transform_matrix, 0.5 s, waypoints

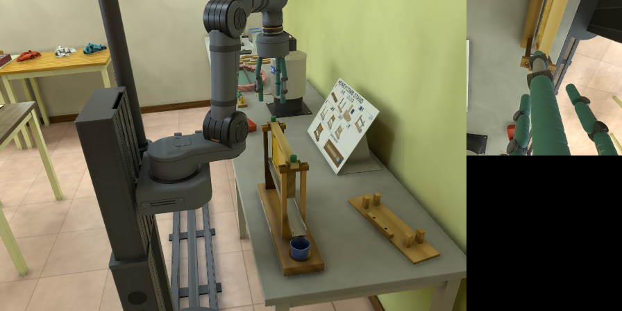R 393 220 408, 0 -1 -100, -49 -87 0, 70. Base. Camera 165 -961 865, 6 87 -49, 99 -11 -7
matrix: 0.871 -0.491 0.000 0.393 -0.491 -0.871 -0.005 0.220 0.002 0.004 -1.000 0.408; gripper: 0.070
base: 0.000 0.000 0.000

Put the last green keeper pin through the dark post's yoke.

done
